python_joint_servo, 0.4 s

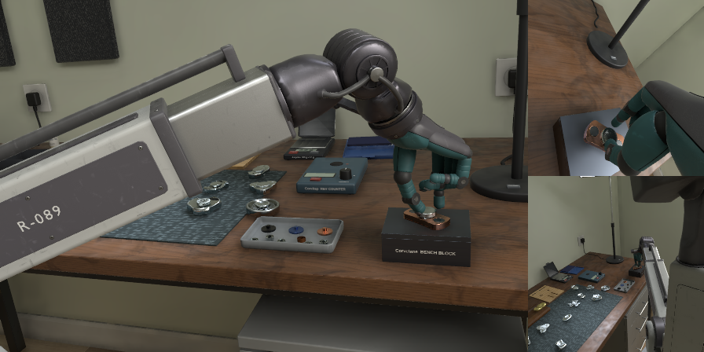R joints 49 107 95 9 -71 -14, 506 -470 68, 0 1 -100, 81 -58 0, 4, tips 13 33 119, 15 69 123, 6 36 86, -9 31 79, -17 32 69. Torso joints 354. Base. Camera -171 -635 348, 81 50 -31, 49 -86 -10
arm.servo_j([0.864, 1.860, 0.095, 0.159, -1.240, -0.246])
arm.gripper.move(0.004)
arm.move_thumb(0.013, 0.033, 0.119)
arm.move_index(0.015, 0.069, 0.123)
arm.move_middle(0.006, 0.036, 0.086)
arm.move_ring(-0.009, 0.031, 0.079)
arm.move_little(-0.017, 0.032, 0.069)
torso.move(0.354)
base.move(0.000, 0.000, 0.000)

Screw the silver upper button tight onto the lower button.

arm.servo_j([0.863, 1.857, 0.094, 0.159, -1.236, -0.245])
arm.gripper.move(0.016)
arm.move_thumb(0.017, 0.021, 0.123)
arm.move_index(0.015, 0.070, 0.124)
arm.move_middle(0.006, 0.036, 0.087)
arm.move_ring(-0.009, 0.031, 0.078)
arm.move_little(-0.018, 0.032, 0.071)
